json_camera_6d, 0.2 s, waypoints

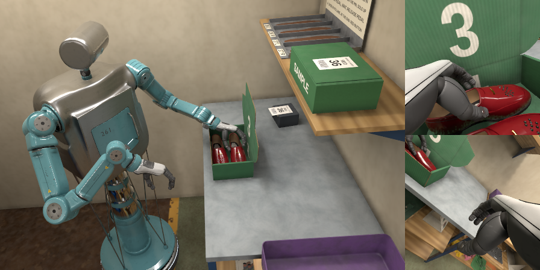R -155 190 1207, 19 79 58, 98 -14 -13, 51, tips 15 13 124, 21 80 125, 4 80 125. L 163 54 1560, 33 94 10, -94 33 5, 56, tips 16 -12 125, 21 -83 126, 4 -83 125. Base. Camera 1901, -8 -80 -60
{"right": {"position": [-0.155, 0.190, 1.207], "rotation": [0.025, -0.592, 0.805, 0.981, -0.139, -0.133], "gripper": 0.051, "thumb": [0.015, 0.013, 0.124], "index": [0.021, 0.080, 0.125], "middle": [0.004, 0.080, 0.125]}, "left": {"position": [0.163, 0.054, 1.560], "rotation": [-0.014, 0.114, -0.993, -0.944, 0.326, 0.051], "gripper": 0.056, "thumb": [0.016, -0.012, 0.125], "index": [0.021, -0.083, 0.126], "middle": [0.004, -0.083, 0.125]}, "base": [0.000, 0.000, 0.000]}

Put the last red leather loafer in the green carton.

{"right": {"position": [-0.155, 0.191, 1.207], "rotation": [0.026, -0.592, 0.805, 0.981, -0.138, -0.133], "gripper": 0.051, "thumb": [0.015, 0.014, 0.124], "index": [0.021, 0.079, 0.124], "middle": [0.004, 0.080, 0.125]}, "left": {"position": [0.157, 0.029, 1.541], "rotation": [-0.026, 0.110, -0.994, -0.944, 0.324, 0.061], "gripper": 0.058, "thumb": [0.016, -0.010, 0.125], "index": [0.021, -0.084, 0.126], "middle": [0.004, -0.085, 0.125]}, "base": [0.000, 0.001, 0.000]}
